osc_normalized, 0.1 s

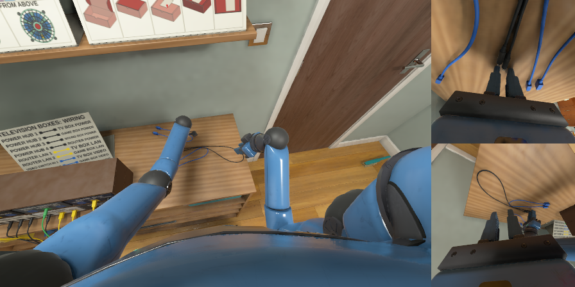R 451 -178 183, 40 32 -86, -64 77 -1, 22. L 580 135 18, -6 39 -92, -99 -15 0, 16. Base. Camera 98 -12 833, 52 -9 -85, -17 -99 0

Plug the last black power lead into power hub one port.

[0.000, 0.000, 0.000, 0.000, 0.000, 0.000, 0.54, 0.008, -0.038, 0.000, 0.000, 0.000, 0.000, 0.65, 0.000, 0.000, 0.000]
